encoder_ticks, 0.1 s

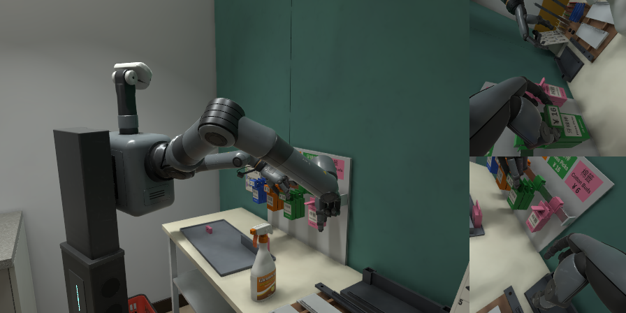R joints 56 132 -97 106 -23 30 114, 398 -544 261, -1 0 -100, 99 17 -1, 43, tips 16 6 124, 27 86 125, 6 44 74, -13 40 67. L joints 68 5 -60 80 52 -49 -26, 554 -290 269, 47 -19 -86, 18 98 -12, 23, tips 17 -19 123, 26 -72 125, 6 -45 63, -14 -43 56. Torso joints 685. Base. Camera -526 -975 667, 74 65 -18, 66 -75 -2
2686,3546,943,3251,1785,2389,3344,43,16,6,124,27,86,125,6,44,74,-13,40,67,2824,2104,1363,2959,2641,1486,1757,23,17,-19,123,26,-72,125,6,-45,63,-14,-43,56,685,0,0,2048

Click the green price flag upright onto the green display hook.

2686,3545,943,3250,1785,2390,3344,43,16,6,124,27,87,125,6,44,74,-13,40,66,2830,2098,1365,2942,2650,1491,1748,8,21,-46,116,24,-46,116,6,-45,63,-13,-42,57,685,0,0,2048
